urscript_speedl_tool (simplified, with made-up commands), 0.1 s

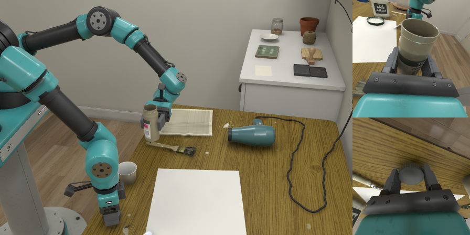R -208 727 707, -1 100 1, -26 -1 97, 53. L -104 626 1030, -26 13 -96, -97 0 26, 51. Camera 758, -1 51 86, 100 3 0

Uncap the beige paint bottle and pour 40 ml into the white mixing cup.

right: speedl(in_tool([-0.007, 0.005, 0.048, 0.00, 0.00, 0.00]), a=5)
right: rq_move(132)
left: speedl(in_tool([0.000, 0.000, -0.002, 0.00, 0.00, 0.00]), a=5)
left: rq_move(135)
